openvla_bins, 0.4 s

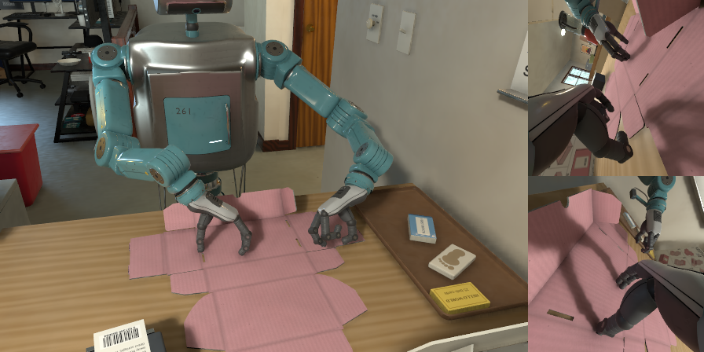R -95 160 926, -1 94 33, 100 2 -4, 79, tips 12 0 124, 18 97 124, 4 92 125. L 156 157 903, 3 100 0, 88 -3 48, 28, tips 16 -17 107, 16 -77 108, 6 -43 75. Base. Camera 593, 1 -88 -47

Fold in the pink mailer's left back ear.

128 128 128 128 128 128 202 128 128 128 128 128 128 128 128 128 128 141 137 128 128 128 74 128 128 128 128 128 128 128 128 128 128 128 128
